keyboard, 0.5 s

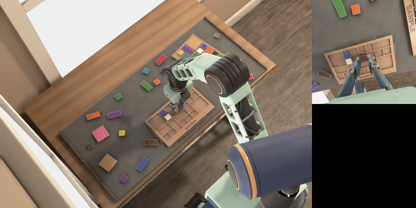R -5 1496 701, 0 100 0, 75 0 66, 23. Base. Camera 1547, -6 90 43, 100 7 0

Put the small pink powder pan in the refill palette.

> d1 f9 w1 x6
